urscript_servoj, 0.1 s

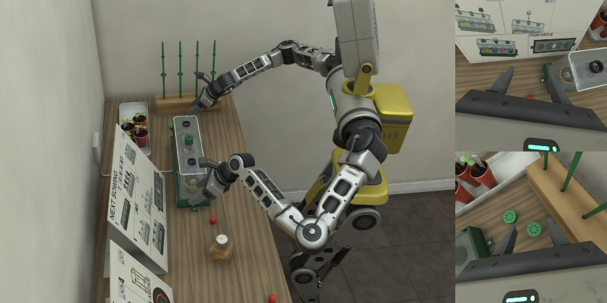R joints 58 60 -76 88 -141 46 57, 582 -375 72, 65 -11 -75, -17 -99 0, 61. L joints 47 49 -51 113 -140 72 42, 529 198 157, 63 -13 -77, -20 -98 0, 68. Torso joints 440. Base. Camera 478 1229 1231, -3 -76 -65, -100 -1 5
servoj([1.0040, 1.0393, -1.3309, 1.5419, -2.4586, 0.8031, 0.9873]) # right
rq_move(114) # right
servoj([0.8149, 0.8517, -0.8954, 1.9724, -2.4402, 1.2618, 0.7251]) # left
rq_move(97) # left
set_torso([0.440])
set_base([0.000, 0.000, 0.0000])

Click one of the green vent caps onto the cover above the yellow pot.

servoj([0.9695, 1.0050, -1.3334, 1.4825, -2.4916, 0.7588, 0.9996]) # right
